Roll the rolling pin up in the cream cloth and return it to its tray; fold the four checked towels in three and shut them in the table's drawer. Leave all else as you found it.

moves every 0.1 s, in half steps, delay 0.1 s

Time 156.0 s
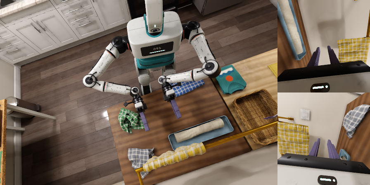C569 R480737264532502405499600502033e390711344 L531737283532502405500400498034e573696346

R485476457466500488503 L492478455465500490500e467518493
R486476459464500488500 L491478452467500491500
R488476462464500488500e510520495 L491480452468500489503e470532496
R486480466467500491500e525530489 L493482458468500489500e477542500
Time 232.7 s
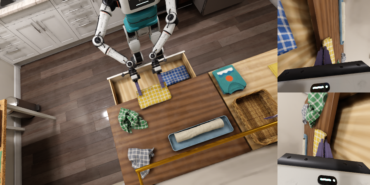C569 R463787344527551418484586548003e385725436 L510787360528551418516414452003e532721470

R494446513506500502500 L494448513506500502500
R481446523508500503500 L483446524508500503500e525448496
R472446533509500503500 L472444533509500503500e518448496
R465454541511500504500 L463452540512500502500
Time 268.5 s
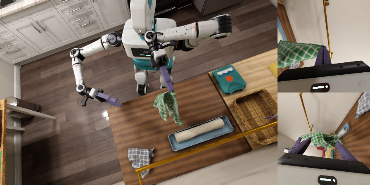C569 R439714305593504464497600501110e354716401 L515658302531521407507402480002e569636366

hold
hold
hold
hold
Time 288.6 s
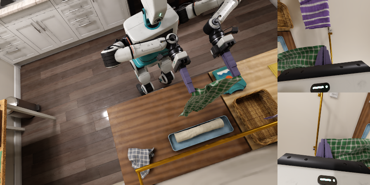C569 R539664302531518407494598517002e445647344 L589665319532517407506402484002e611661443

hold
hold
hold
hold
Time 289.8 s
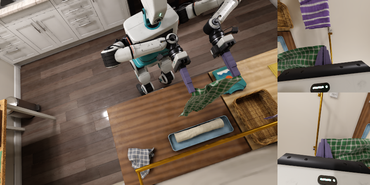C569 R539664302531518407494598517002e445647344 L589665319532517407506402484002e611661443

hold
hold
hold
hold
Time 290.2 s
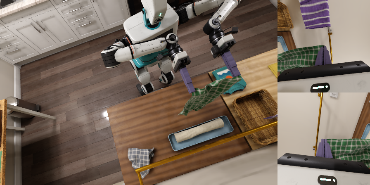C569 R539664302531518407494598517002e445647344 L589665319532517407506402484002e611661443

hold
hold
hold
hold
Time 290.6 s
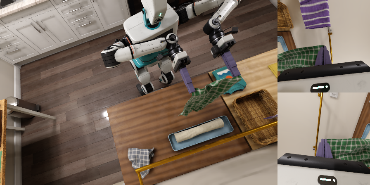C569 R539664302531518407494598517002e445647344 L589665319532517407506402484002e611661443

hold
hold
hold
R513504486 L519502488
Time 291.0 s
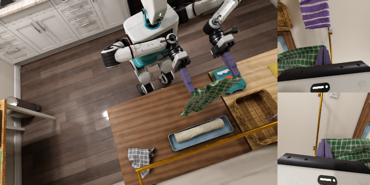C569 R539664302531518407494598517002e445647344 L589665319532517407506402484002e611661443

R526508473 L538506475
R529512470 L544512471
R526510473 L538512475
R520512479 L529510483
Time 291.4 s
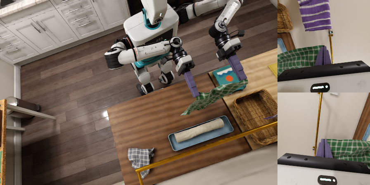C569 R544666296531518407494598517002e450650342 L597667314532518407506402483002e612664442

R516512484 L524510485
R512514489498500499500 L518514489
R508516494 L510516495500502500500
R503518499502500501500 L504518499502502501500
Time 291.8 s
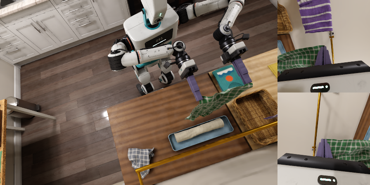C569 R547669293531517407494598516002e453651341 L601670312531517407506402483002e614666441

R499520502506500502500 L501518503506500502500
R498522506508500503500 L498520506508500503500
R497524508508500503500e498498499 L496524507508500503500e496494505
R497528509508500503500 L497528509508500503500
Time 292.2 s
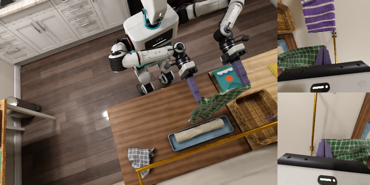C569 R547674294531522408493597521002e453652341 L601674313531522408507402479002e614666442

R496532511509500503500 L495532513509500503500
R495536515511500504500 L495536515511500504500
R494534517511500504500 L494536517513500505500
R493532521513500505500 L493534521515500505500
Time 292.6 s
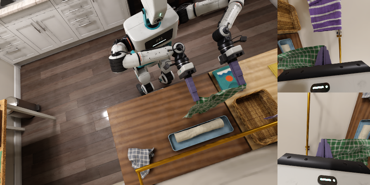C569 R546681297530530409491595528002e453653340 L600682316530530410509405471002e614666443

R492530523515500505500 L492530523515500505500
R491530526517500506500 L492528525515498505500
R490528528517500506500 L490528528515500505500
R490528530515500505500e499496504 L489526532515500505500
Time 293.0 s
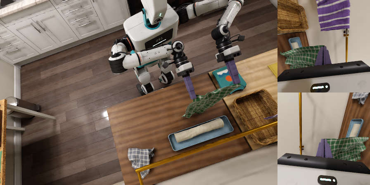C569 R544688303529541414487591539002e453654339 L598688321529541414513409461002e614666445

R491528533515500505500 L491526533517500506500
R490528535515500505500 L489528532517500506500
R488530534517500506500 L489530532517500506500e498492512
R488532534519500506500 L488532534517500506500
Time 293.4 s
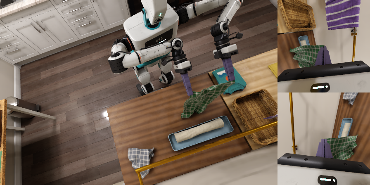C569 R541694310527552419484585549002e452654339 L596694328527552419517415450002e614665448

R488532534519500506500 L488532536519500506500
R488532534519500506500 L490532537521500507500
R488532536521500507500 L488534536521500507500
R489534538521500507500 L487534538521500507500
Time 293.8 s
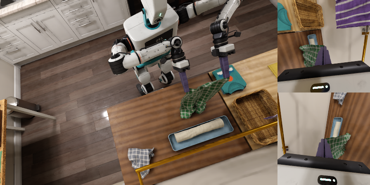C569 R539701318525564427480577561002e453655338 L593701336524565428521424439002e614665450

R487536538521500507500 L487534538521500505500
R486536540521500507500 L489536538521500505500
R487532538519500506500 L487534538519500506500
R494520523511500504500e502500501 L492522525511500504500e498496506
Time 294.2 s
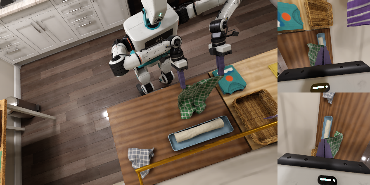C569 R536709326521575438476566571002e453657337 L590709345521575438524434428002e615666451

R499508508
hold
hold
R500500500
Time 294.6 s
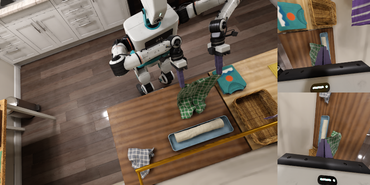C569 R536710327521576439476564573002e454657337 L590710346521577439524436427002e614665451

hold
hold
L503500499
hold
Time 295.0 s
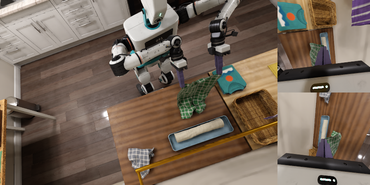C569 R536710328521576439476564572002e454657337 L590710346521577439524436427002e614665451

hold
hold
hold
hold
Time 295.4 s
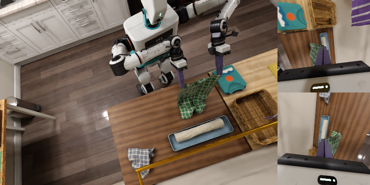C569 R536710327521576439476564572002e454657337 L590710346521577439524436427002e614665451

hold
hold
hold
R501480490494500498500 L503480491492500497500
R505460479487500495500 L507460479485500495500
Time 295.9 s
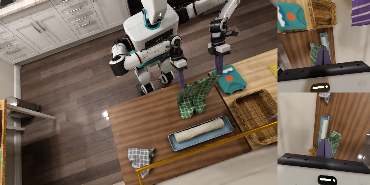C569 R536708327521575438476566571002e453656338 L591708345521575437524434429002e614665451

R507452473483500494500 L508452475483500494500
R508452471481500494500 L510452472483500494500
R508454469481500494500 L510454470482500496500
R509456467481500494500 L513456468480500495500
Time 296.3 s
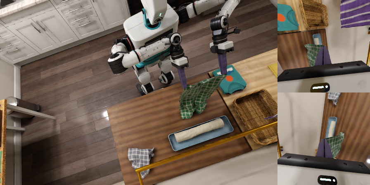C569 R538698320524565428479576562002e452654339 L593698339524566429521425438002e614664451

R512454464479500493500 L512456464479500493500e496494499
R514452460477500492500 L514452460477500492500
R514452458477500492500e497488509 L514452458477500492500
R515454456475500492500e497488508 L515454456475500492500
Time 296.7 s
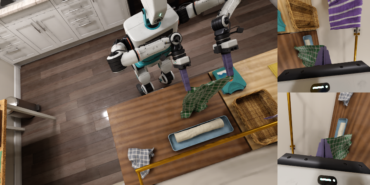C569 R540688312527552419484585549002e451652341 L596688330527552419517415450002e613663450

R515460456475500493500 L514460454475500492500
R513468456477500492500 L514468454477500492500
R514476458481500494500 L514476458481500494500
R512482458485500495500 L514482460485500495500
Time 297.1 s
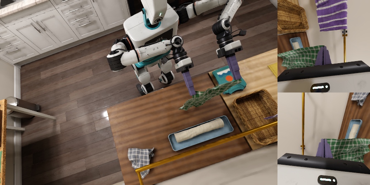C569 R544680302529537412489593535002e452651341 L599681321530537412512407465002e614664446

R513486462489500496500 L513484462487500495500
R513490462489500496500 L513488462489500496500
R513490462489500496500 L513490462489500496500
R513490462489500496500 L511490462488500498500e497504478
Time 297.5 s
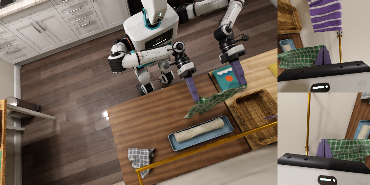C569 R547678294530528409491596527002e453654339 L602678312531528409509404473002e613666441

R512492464489500496500 L512492464489500496500e497506478
R511494468489498496500 L511494468489500496500e498508480
R505496479 L507496479492500497500
hold
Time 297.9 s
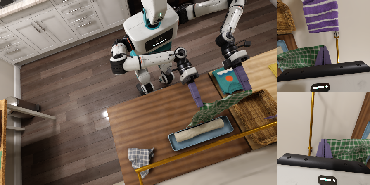C569 R549676287531521407493598520002e454655338 L604677306531521407507402480002e613667437

hold
hold
hold
hold
